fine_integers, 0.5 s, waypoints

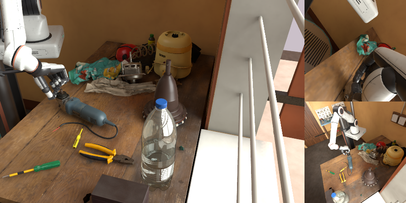R 203 -403 825, 27 -5 -96, 21 98 1, 0, tips 24 56 155, 27 77 157, 9 61 100, -14 57 89, -30 57 81. Base. Camera 442 -1478 1511, 14 81 -56, 99 -15 3
20294,-40252,82491,3028,28468,-283,0,2438,5572,15450,2652,7668,15686,915,6098,10036,-1401,5720,8931,-2998,5660,8075,0,0,0

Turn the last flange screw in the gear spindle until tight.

20294,-40252,82691,5946,27936,-738,0,2512,6141,15170,2741,7126,15407,922,6123,9171,-1387,5892,8143,-2981,5826,7533,-7,8,-1
